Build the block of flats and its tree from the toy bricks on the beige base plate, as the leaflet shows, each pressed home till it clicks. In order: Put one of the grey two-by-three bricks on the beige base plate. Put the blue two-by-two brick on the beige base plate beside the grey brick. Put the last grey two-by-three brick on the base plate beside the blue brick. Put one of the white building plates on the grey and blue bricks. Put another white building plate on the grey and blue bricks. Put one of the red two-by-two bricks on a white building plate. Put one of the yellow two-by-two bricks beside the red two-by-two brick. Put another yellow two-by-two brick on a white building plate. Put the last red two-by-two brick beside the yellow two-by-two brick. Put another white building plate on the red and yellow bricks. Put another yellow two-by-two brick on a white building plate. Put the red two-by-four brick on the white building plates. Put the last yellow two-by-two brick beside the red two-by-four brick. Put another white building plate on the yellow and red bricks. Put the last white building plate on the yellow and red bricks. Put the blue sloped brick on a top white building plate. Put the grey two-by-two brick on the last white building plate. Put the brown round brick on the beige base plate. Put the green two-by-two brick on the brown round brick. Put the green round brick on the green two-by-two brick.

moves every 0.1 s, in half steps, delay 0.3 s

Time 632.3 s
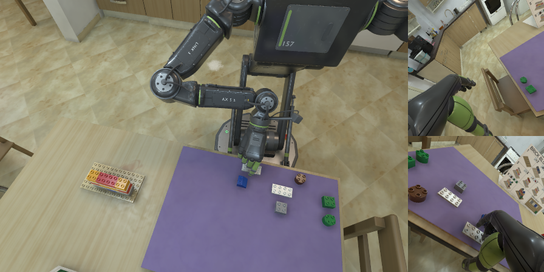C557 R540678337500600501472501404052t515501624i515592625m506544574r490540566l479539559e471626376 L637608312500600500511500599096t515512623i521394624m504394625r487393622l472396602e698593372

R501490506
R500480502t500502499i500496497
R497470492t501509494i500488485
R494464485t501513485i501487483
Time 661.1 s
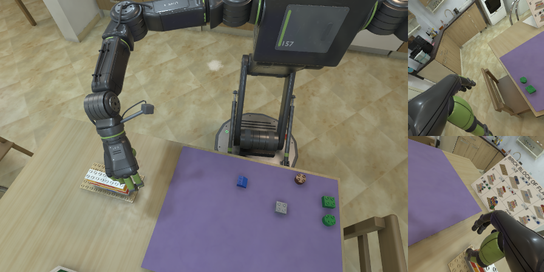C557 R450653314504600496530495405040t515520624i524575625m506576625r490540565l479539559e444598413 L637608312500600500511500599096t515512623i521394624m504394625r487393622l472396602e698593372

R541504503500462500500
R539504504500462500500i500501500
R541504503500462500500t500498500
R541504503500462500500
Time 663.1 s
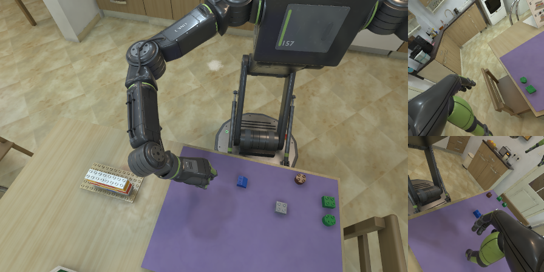C557 R494661315503600500598497519039t515520625i524574625m506573625r490540566l479539560e459607381 L637608312500600500511500599096t515512623i521394624m504394625r487393622l472396602e698593373

R538504502500462500500
R538506502500462500500
R541506503500462500500
R539504504500462500500
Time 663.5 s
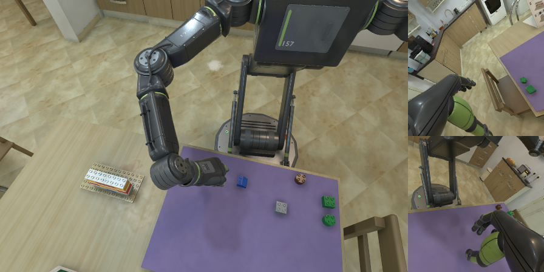C557 R503662316502600500589498546039t515520625i524574625m506573625r490540566l479539560e465607373 L637607312500600500511500599096t515512623i521394624m504394625r487393622l472396602e698593373

R539504504500462502500
R538504502498464502500
R538504502498464500500
R539504504500462500500
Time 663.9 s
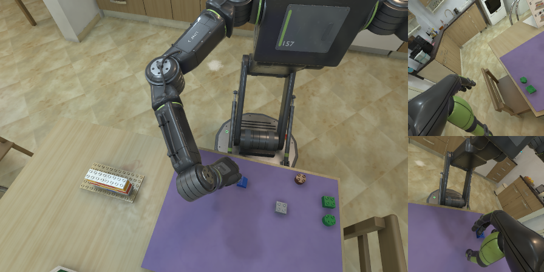C557 R512664316502600501571498570039t515520625i524574625m506573625r490540566l479539560e473608366 L637608312500600500511500599096t515512623i521394624m504394625r487393622l472396602e698593373

R539506504500462500500e547496468
R538506502500464500500
R536508502500468502500
R531512504500474502500
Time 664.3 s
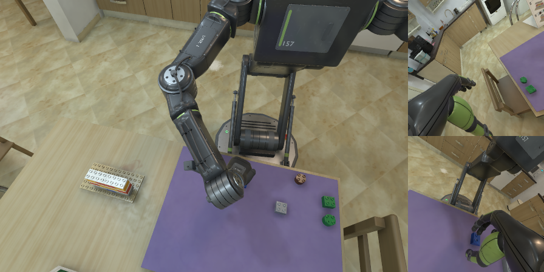C557 R521666316501600500548499588039t515520625i524574625m506573625r490540566l479539560e482609360 L637608312500600500511500599096t515512623i521394624m504394625r487393622l472396602e698593373

R519510504500484500500
R506506503
R500504502
hold
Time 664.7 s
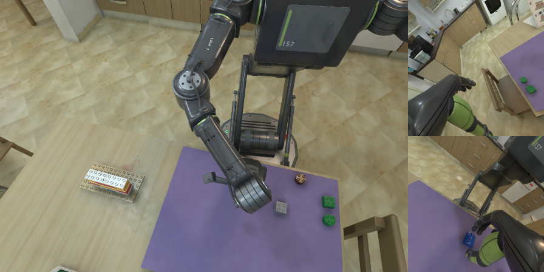C557 R529668316500600500527500596039t515520625i524574625m506573625r490540566l479539560e492609355 L637608312500600500511500599096t515512623i521394624m504394625r487393622l472396602e698593373

hold
hold
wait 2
R496498502
R494498503
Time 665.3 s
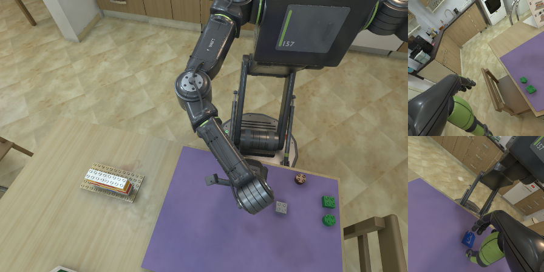C557 R529669316500600500527500596039t515520625i524574625m506573625r490540566l479539560e492610355 L637608312500600500511500599096t515512623i521394624m504394625r487393622l472396602e698593373

hold
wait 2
R503504508
R506510513498502500500
R506524517
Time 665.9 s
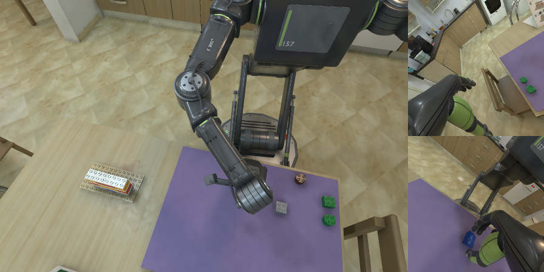C557 R528669316500600500527500596039t515520625i524574625m506573625r490540566l479539560e492610355 L637608312500600500511500599096t515512623i521394624m504394625r487393622l472396602e698593373

R506532517t500506500i500494500m500495500
R503530512i500489500m500490500
R500520504t500506500i500495500m500496500
R500510502t500502500m500499500
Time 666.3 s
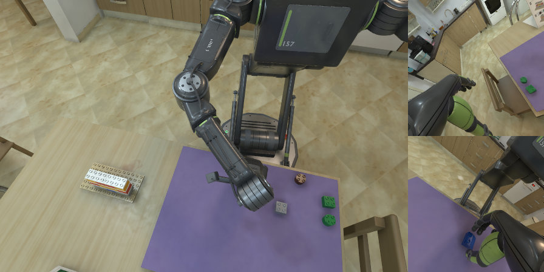C557 R530672318500600499528501596039t515520625i524574625m506573625r490540566l479539560e490611356 L637608312500600500511500599096t515512623i521394624m504394625r487393622l472396602e698593373

Rt501517496i499493498m500494498r500500499l500500499
Rt503532488i498484495m500486494r500500497l500500497
R498500502t505542480i497479492m499480491l501500497
Rt505539482i497480493m499481492r500500497
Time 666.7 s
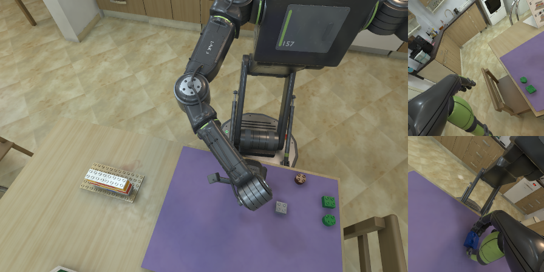C557 R530677320500600500528501596030t515524625i524568626m506568625r490540566l479539560e491614357 L637608312500600500511500599096t515512623i521394624m504394625r487393622l472396602e698593373

R498496502i498479493r500500497l501501497
R494486503t504537484
R488476501500502500500t503534486i498481494m500482493r500500497l500500498
R472472501500508500500t503531488i497482495m500484494r500501497l500500498
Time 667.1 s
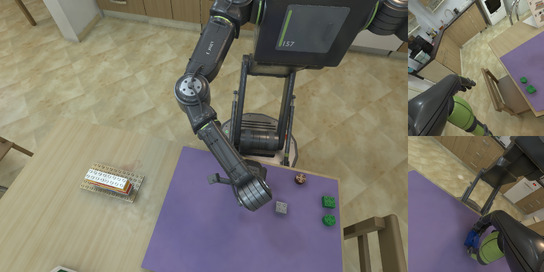C557 R530677319500600500528501596025t515527624i523567625m505567625r490540563l479539557e491614357 L637608312500600500511500599096t515512623i521394624m504394625r487393622l472396602e698593373

R456474501500518498500t503529489i497484495m499485494l500500498e461482515
R450478502500528498500t503527491i498485496m499486495r500501498l500501498
R452484502500534500500t502525492i498486496m499487495r500501498
R454490501500536500500t502523492l500501499
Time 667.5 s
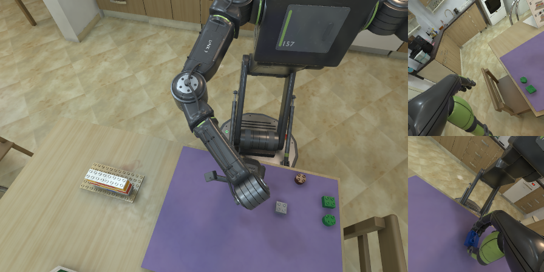C557 R527673319499600500530500595026t515527624i524567625m507568625r490540559l479540554e488612357 L637608312500600500511500599096t515512623i521394624m504394625r487393622l472396602e698593373

R454490501500536500500t502523493i498487496m500488496r499501499l500501499
R454488501498536500500m500489496r499501499
R456488501498536500500t503525492m500488495
R456490503500536498500r500501499
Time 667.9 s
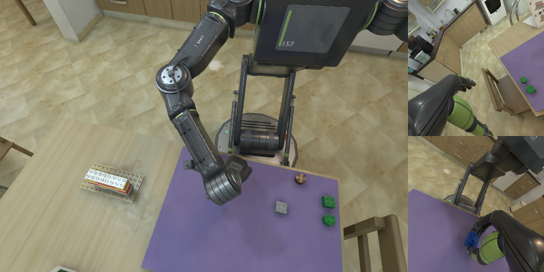C557 R517670319500600500552500585026t515526624i524567626m506567625r490542557l478541552e478610363 L637608312500600500511500599096t515512623i521394624m504394625r487393622l472396602e698593373

R454490501500538498500t503527491i499486496m499487495
R454488501500538500500t503528490e465488530
R456488501500536500500
R456488501498536500500
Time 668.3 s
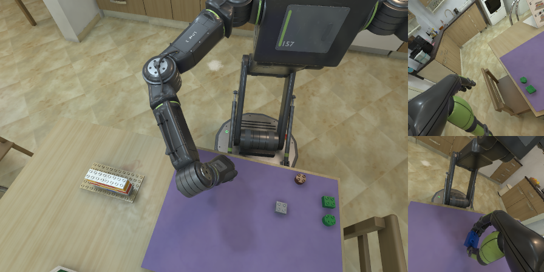C557 R507668319501600499573500568026t515526624i523567625m507567625r490543556l478541551e470610369 L637608312500600500511500599096t515512623i521394624m504394625r487393622l472396602e698593373

R456490501498536500500
R456488501500536500500
R456488503500536500500
R456488501498536500500
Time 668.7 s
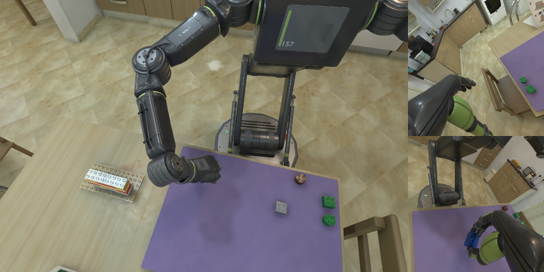C557 R497665319501600499590500544026t515526624i524567625m506567625r490543556l478541551e462608377 L637608312500600500511500599096t515512623i521394624m504394625r487393622l472396602e698593373

R456490501498536500500
R456490501500538500500
R456488501500538500500
R456488501500536500500
